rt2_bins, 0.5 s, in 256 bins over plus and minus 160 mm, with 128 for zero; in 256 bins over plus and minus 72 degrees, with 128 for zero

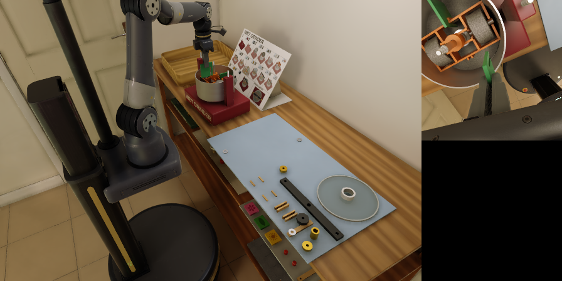R 447 233 273, -1 -1 -100, -14 -99 1, 4. Base. Camera -44 -858 841, 31 70 -65, 89 -46 -7

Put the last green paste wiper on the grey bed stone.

0 130 160 94 128 128 146 254 128 128 128
